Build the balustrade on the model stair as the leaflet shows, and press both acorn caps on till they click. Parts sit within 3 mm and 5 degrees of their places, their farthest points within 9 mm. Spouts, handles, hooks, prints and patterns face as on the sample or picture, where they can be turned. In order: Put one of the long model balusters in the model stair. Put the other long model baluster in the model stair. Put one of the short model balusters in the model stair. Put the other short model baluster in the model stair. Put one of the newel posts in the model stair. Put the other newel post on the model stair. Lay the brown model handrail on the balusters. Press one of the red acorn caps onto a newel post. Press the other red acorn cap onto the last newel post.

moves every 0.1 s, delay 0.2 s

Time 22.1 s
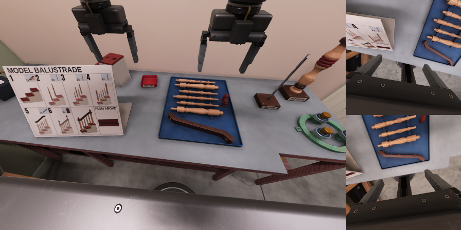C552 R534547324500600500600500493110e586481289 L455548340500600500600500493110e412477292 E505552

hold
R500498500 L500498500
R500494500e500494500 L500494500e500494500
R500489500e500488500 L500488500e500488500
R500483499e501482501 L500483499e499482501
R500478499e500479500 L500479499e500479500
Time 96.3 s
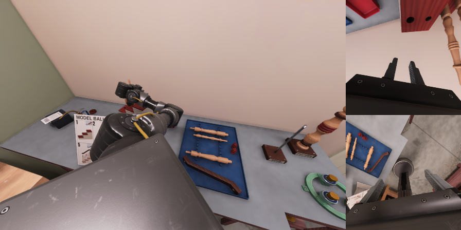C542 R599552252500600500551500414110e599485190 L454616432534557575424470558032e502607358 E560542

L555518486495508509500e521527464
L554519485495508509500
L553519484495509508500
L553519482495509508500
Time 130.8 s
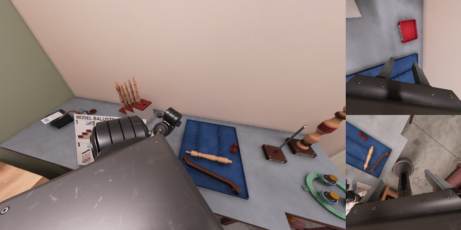C542 R599552253500600500550500414110e599485190 L507646379509584554548449571048e446641315 E560542

L546525465488497491500
L545522465488497491500
L545522465488497491500
L545521465487497492500
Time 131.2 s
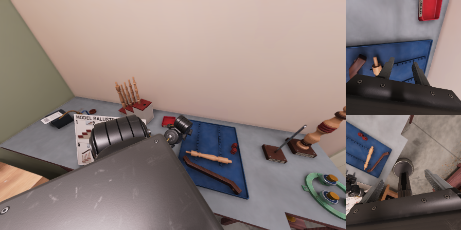C542 R599552253500600500551500414110e599485190 L525656365518590540538456581048e459646308 E560542

L545520465487496493500
L543519467488496493500
L538519471490496494500
L532517475491497495500
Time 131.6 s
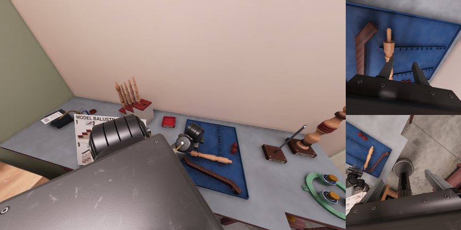C542 R599552253500600500550500414110e599485190 L544665351526593525529467590048e472649299 E560542

L525515481493497496500
L517513488496498497500
L510510494498499498500
L504506497
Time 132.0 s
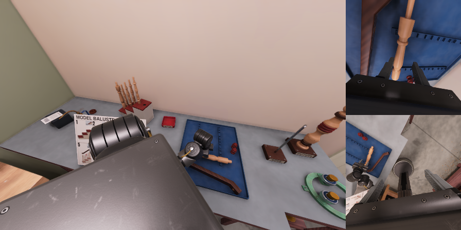C542 R599552253500600500551500414110e599485190 L554671343530594517524475594048e479649294 E560542

hold
hold
hold
hold
L501507501
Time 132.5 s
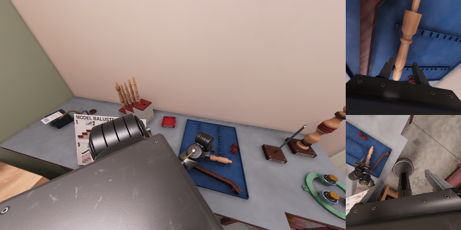C542 R599552253500600500551500414110e599485190 L556673342531594516523476594048e480649291 E560542

L502515502500500501500
L503521502
L503521502
L503519502
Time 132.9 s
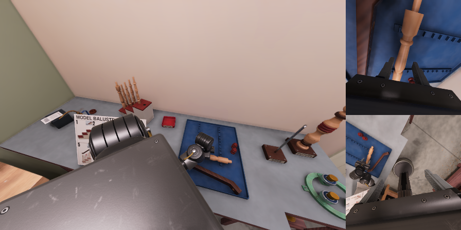C542 R599552253500600500550500414110e599485190 L557678343530594516524476594048e481649290 E560542

L502515502
L502510501
L501506501
hold
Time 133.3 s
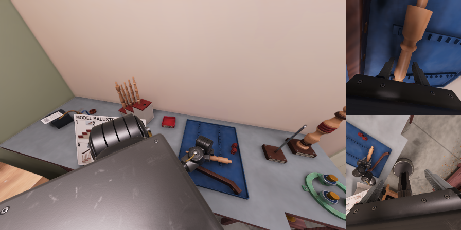C542 R599552253500600500550500414110e599485190 L558685343530594516524476594048e483649287 E560542

L500501500
hold
L500500500500499500460
L500500500500499500460
L500500500500500500460
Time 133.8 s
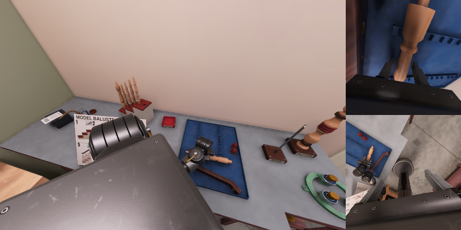C542 R599552253500600500550500414110e599485190 L558686344530594517523476594048e483649286 E560542

L500500500500500500460
L500500500500500500469
hold
L500496500
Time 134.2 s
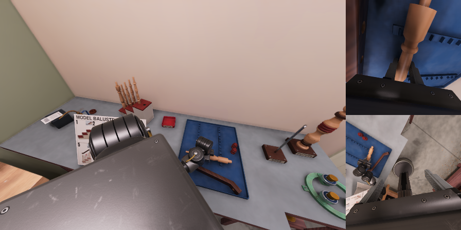C542 R599552253500600500551500414110e599485190 L558686344530594517523476594030e483649287 E560542

L500490500
L500480500
L500471500
L500468500
L500473500
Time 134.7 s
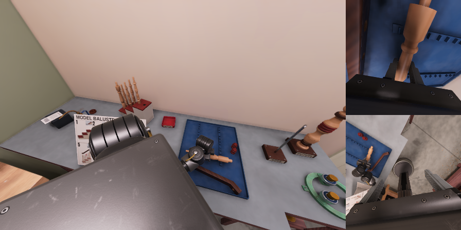C542 R599552253500600500551500414110e599485190 L558682344530594517523476594030e482649289 E560542

L500482500
L500492499
hold
hold
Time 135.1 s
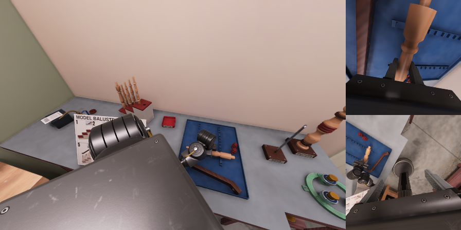C542 R599552253500600500550500414110e599485190 L558671344530594517523476594030e482649295 E560542

hold
hold
L491497506502502501500
L482493513504503503500
L471490521507504504500
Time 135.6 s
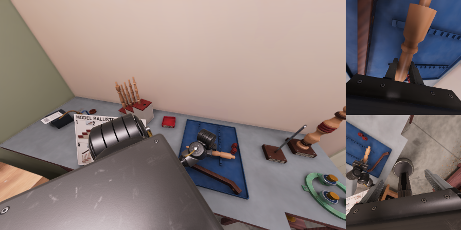C542 R599552253500600500550500414110e599485190 L558671344530594517523476594030e481649296 E560542

L463487526510505505500
L457485529511507507500
L453483532512507508500
L453483532513506509500e465494518
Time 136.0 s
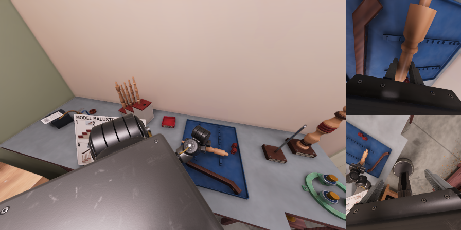C542 R599552253500600500551500414110e599485190 L545666352525593525531467589030e471648302 E560542

L453481532513506509500e463492518
L453479532513506510500e461489520
L453478531513505510500e460487520
L453476531514504511500e459484521
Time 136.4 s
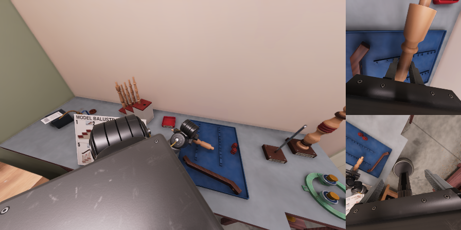C542 R599552253500600500550500414110e599485190 L528660364518591538543458580030e460646307 E560542

L455475531514504511500e460482521
L456471531514504512500
L457469529514503513500
L458464528513502514500
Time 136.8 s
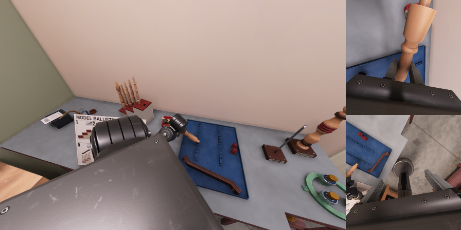C542 R599552253500600500551500414110e599485190 L507649378507583556556451566030e440638317 E560542

L460462527513501514500
L462461526513500514500
L463460527513499515500
L463461529511498516500
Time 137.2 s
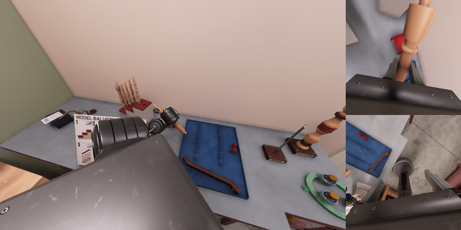C542 R599552253500600500550500414110e599485190 L490634390494571570568451555030e425626328 E560542

L463463531511498517500
L463467534510497517500
L462470537509497517500
L461475539507497517500
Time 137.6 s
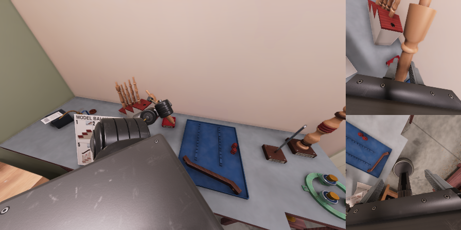C542 R599552253500600500550500414110e599485190 L475619402478555580577460549030e416611336 E560542

L461478540506497518500
L461481540505496517500
L462483540504497517500
L464487538502497516500
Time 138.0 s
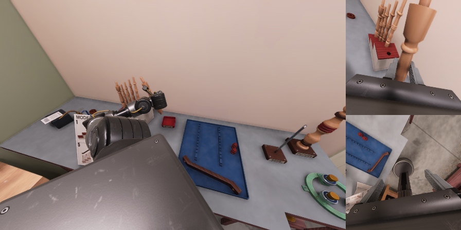C542 R599552253500600500551500414110e599485190 L461610416464542583583473549030e410600341 E560542

L466490536500497515500
L470496530499497512500
L476500524499498510500
L484504515499499506500
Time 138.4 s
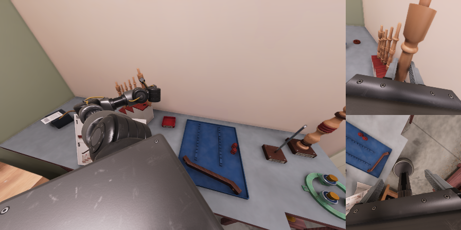C542 R599552253500600500551500414110e599485190 L444604433451529582585492553030e406582347 E560542

L491507508499499503500
L496505502500500501500
L499502500
L500500499500500500500
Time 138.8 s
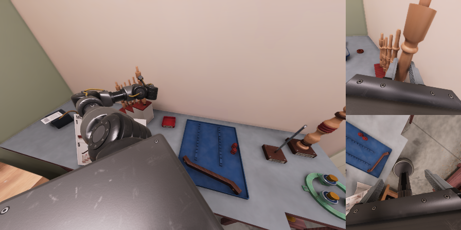C542 R599552252500600500551500414110e599485190 L439605439448526581584499554030e406577349 E560542

hold
hold
L500501500
L500502499
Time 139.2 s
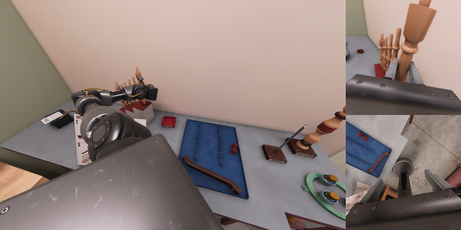C542 R599552253500600500550500414110e599485190 L438606439448526581584499554030e406576350 E560542

L500503499
L500503499
L500503500
L500504500
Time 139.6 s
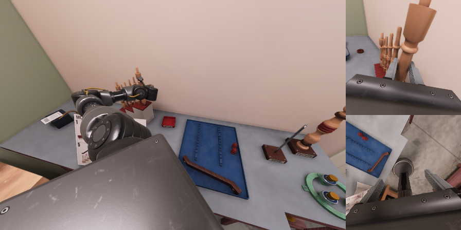C542 R599552253500600500551500414110e599485190 L438607439448526581584499554030e406576350 E560542

L500505500
L500505499
L500505499
L500506499499500500500
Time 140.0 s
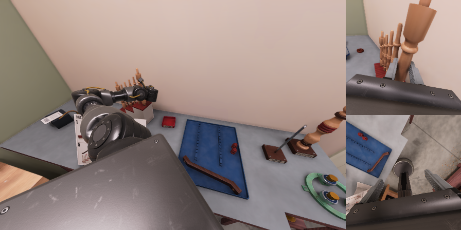C542 R599552253500600500551500414110e599485190 L438609439448526581584499554030e406575351 E560542

L500507500
L500510500
L499511501
L498512502
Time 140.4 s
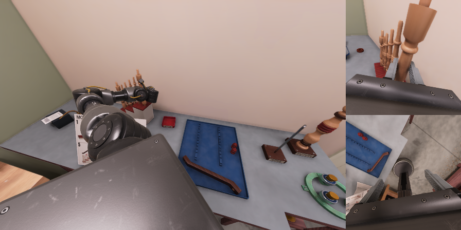C542 R599552253500600500550500414110e599485191 L439610440448525582584499554030e407574353 E560542

L498513502
L498513502
L499512502
L498512502
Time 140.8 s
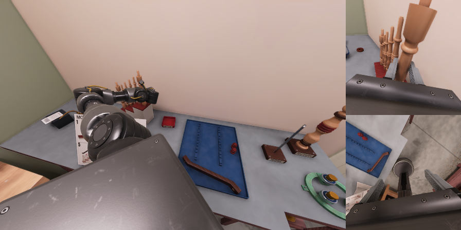C542 R599552253500600500551500414110e599485191 L439612439448525582584499554030e408573353 E560542

L498513502498500499500
L498513502
L499513501
L499514501497500499500
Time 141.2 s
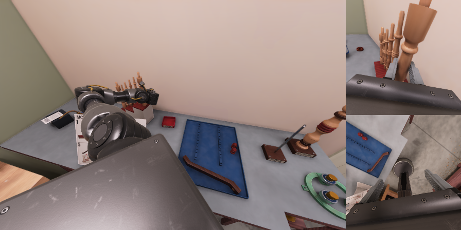C542 R599552253500600500550500414110e599485191 L439614440448525581584499554030e408573354 E560542

L499515501
hold
hold
hold
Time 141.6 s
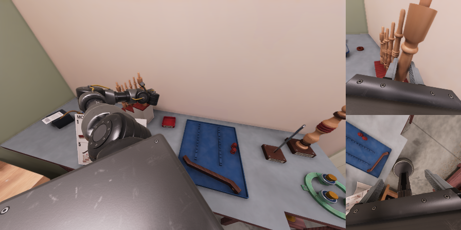C542 R599552253500600500550500414110e599485192 L439614440447525581584499555030e409574355 E560542

L498515502496501498500
hold
hold
L498512503498501499500
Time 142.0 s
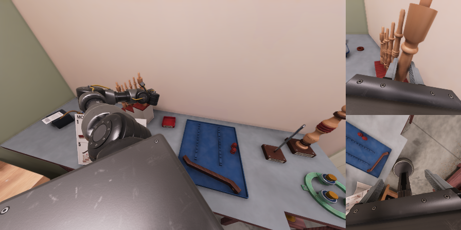C542 R599552253500600500551500414110e599485192 L439614440447525581584499555030e409574355 E560542

L498508503498501500500
L498505503499501500500
L498502502
L498501502500500500500
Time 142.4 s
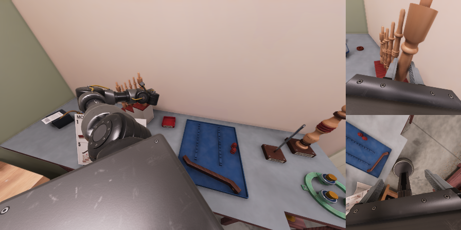C542 R599552253500600500551500414110e599485191 L439614440447525581584499554029e408574354 E560542

L498501501500500500519
hold
hold
hold
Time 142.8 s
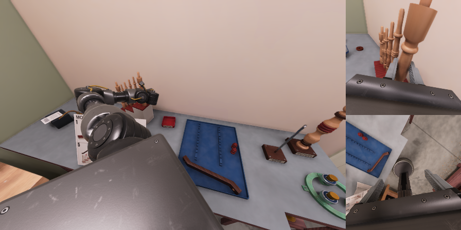C542 R599552253500600500550500414110e599485190 L439614439448526581584499554031e408573352 E560542

hold
hold
hold
L506497491
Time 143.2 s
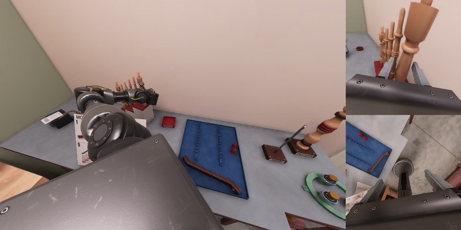C542 R599552253500600500551500414110e599485190 L438614439448526581584500554048e408573352 E560542

L512494482
L519492471501500498500e497514492
L525492464501501496500e498520492
L533495460502502492500e501523492
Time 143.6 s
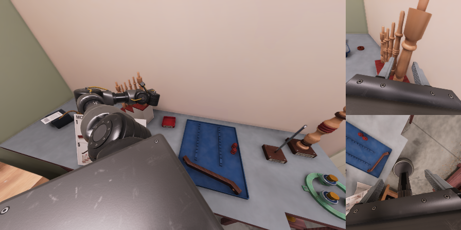C542 R599552252500600500550500414110e599485190 L442613434448526581584499554048e407575351 E560542

L539500460502503487500e504522495
L542505460499504484500
L541509460496504483500
L539513462493504482500
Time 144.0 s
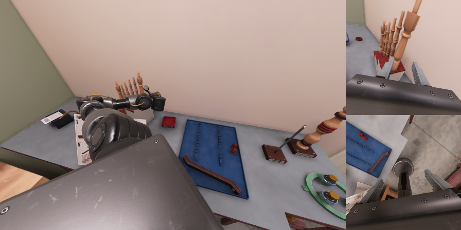C542 R599552253500600500551500414110e599485190 L458612417456532584585485550048e408586348 E560542

L537516465491504483500
L535520469489505484500
L534524471488505484500
L533528473487505484500e519542478
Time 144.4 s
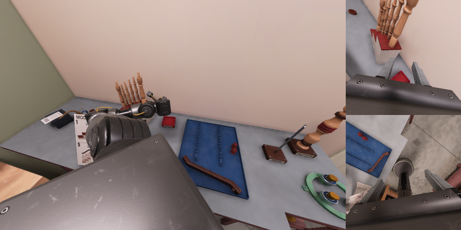C542 R599552253500600500550500414110e599485190 L473618402471551581582470548048e414603342 E560542

L533531474487505485500e520540476
L532533473487505486500
L532534472487504486500
L532532471487503486500
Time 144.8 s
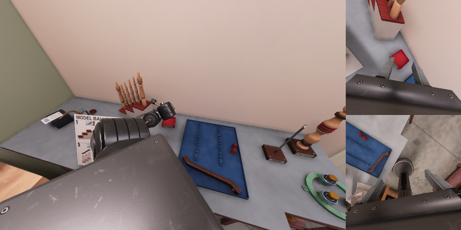C542 R599552253500600500550500414110e599485190 L486631391489569571578462549048e423620333 E560542

L533531469486503486489
L534529467485503486500
L536528466485502487500
L538527464484501488500
